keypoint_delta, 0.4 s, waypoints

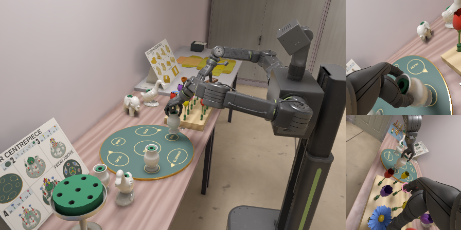R 213 696 1673, 0 100 0, -74 0 -68, 81, tips 13 -10 103, 18 89 104, 3 90 105, -11 90 102, -24 88 86. L 29 749 1393, 1 100 -1, 99 -1 -15, 44, tips 12 -14 104, 19 -74 107, 6 -67 106, -8 -36 47, -18 -35 43. Base. Camera 864, 1 48 88, 100 -3 0

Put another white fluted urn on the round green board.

R500499499 L497510508483501503512499499t501485498i500500500m499515496r500500500l500499500
